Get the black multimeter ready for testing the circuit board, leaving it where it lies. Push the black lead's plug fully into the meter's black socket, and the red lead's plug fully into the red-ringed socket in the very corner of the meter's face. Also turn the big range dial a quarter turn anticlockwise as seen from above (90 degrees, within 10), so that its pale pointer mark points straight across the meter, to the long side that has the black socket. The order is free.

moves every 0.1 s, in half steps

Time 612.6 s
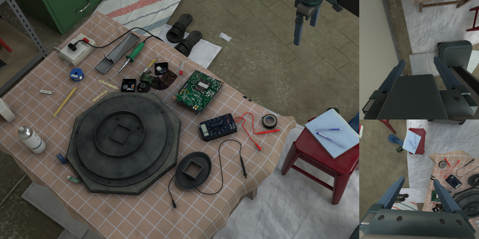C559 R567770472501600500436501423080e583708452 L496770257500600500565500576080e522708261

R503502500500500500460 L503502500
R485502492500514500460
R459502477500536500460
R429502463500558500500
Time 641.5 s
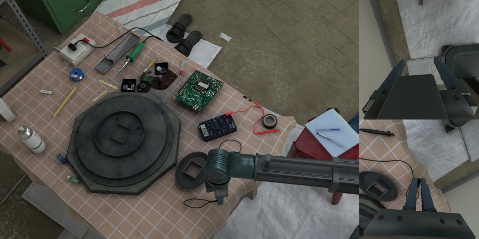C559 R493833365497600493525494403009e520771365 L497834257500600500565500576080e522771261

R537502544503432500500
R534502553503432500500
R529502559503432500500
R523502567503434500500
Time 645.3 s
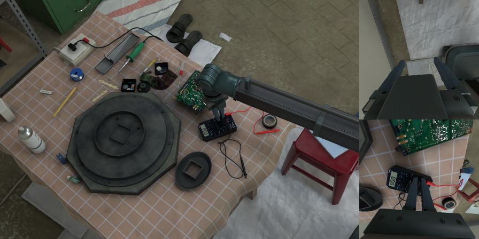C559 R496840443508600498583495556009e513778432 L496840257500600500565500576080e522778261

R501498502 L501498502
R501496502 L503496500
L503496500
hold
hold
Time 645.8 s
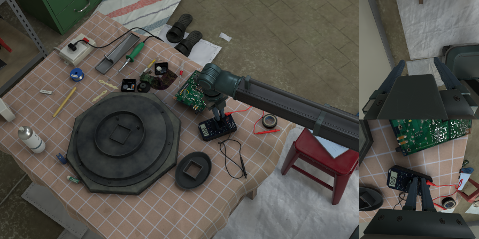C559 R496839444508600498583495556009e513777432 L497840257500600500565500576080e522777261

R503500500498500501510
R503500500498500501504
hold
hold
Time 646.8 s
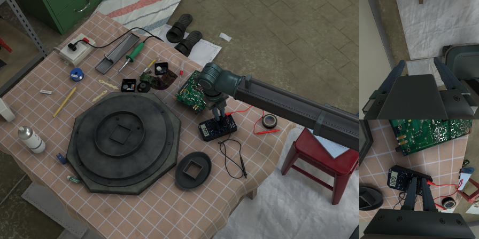C559 R496839444508600497583495556013e514777432 L497839257500600500565500576080e522777261

R502468499e494468500 L501468502e496468501
R501458502e494458500 L501458502e496458501
R501458502e494458500 L503458500e497458500
R503470500e496470501 L502470499e497470500
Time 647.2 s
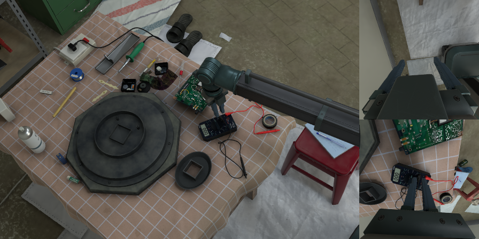C559 R496831444508600497583495556013e513769432 L497831257500600500565500576080e522769261

R503488500
hold
hold
hold
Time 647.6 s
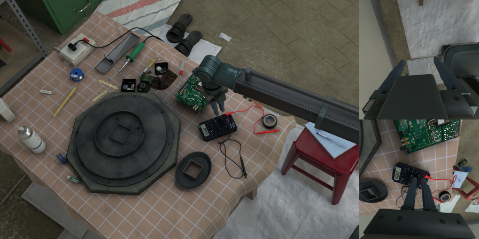C559 R496830444508600497583495556013e514767432 L496830257500600500565500576080e522767261

R540500477500500500540
R581500453500500500540
R602500441501500502540 L503500500
R591500447500500500540
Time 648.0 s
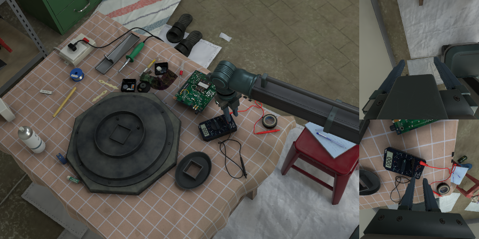C559 R509830436507600498583495556027e527767424 L496830257500600500565500576080e522767261

R561500464500500500540
R528502484500500500538
R510502497
hold
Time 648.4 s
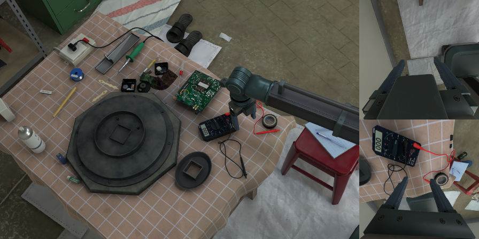C559 R518830431507600498583495556067e535767419 L496830257500600500565500576080e522767261

hold
hold
hold
hold
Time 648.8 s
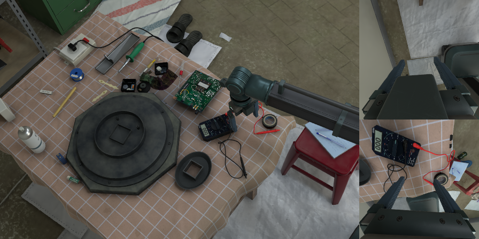C559 R518830431507600498583495556080e535767419 L496830257500600500565500576080e522767261

hold
hold
R502502499
hold
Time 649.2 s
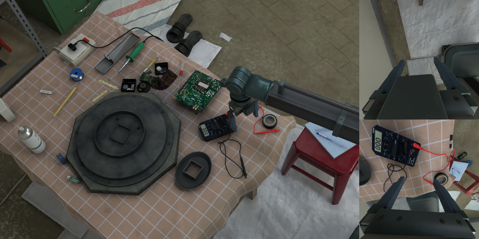C559 R518830431507600498583495556080e535767419 L496830257500600500565500576080e522767261

hold
hold
hold
hold
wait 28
done
